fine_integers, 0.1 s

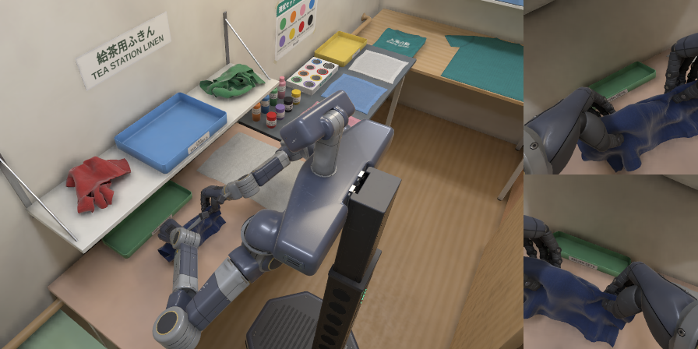R 465 18 82, 21 32 -92, 98 -12 18, 1, tips 15 32 125, 21 47 125, 4 48 126, -12 47 121, -28 49 109. L 479 154 81, 13 -30 -94, -98 11 -17, 34, tips 15 -13 125, 21 -62 126, 4 -62 125, -13 -61 123, -28 -58 109. Base. Camera -219 729 1279, 36 -59 -72, -85 -52 0
46539,1767,8167,-22054,-20134,-5716,96,1456,3161,12468,2085,4708,12457,352,4805,12579,-1185,4685,12084,-2786,4923,10925,47863,15428,8106,19667,-22637,4807,3375,1515,-1316,12484,2083,-6192,12565,422,-6190,12487,-1329,-6129,12250,-2777,-5766,10945,0,0,0

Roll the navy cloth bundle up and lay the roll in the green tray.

46637,1828,8311,-22045,-20131,-5693,0,1643,4829,11963,1989,3914,12123,449,4435,12347,-1241,4652,12084,-2778,4919,10925,48046,15430,8242,19695,-22603,4813,1898,1615,-3516,12084,2086,-5197,12266,438,-5864,12347,-1224,-5580,12140,-2778,-5666,10945,12,0,-1
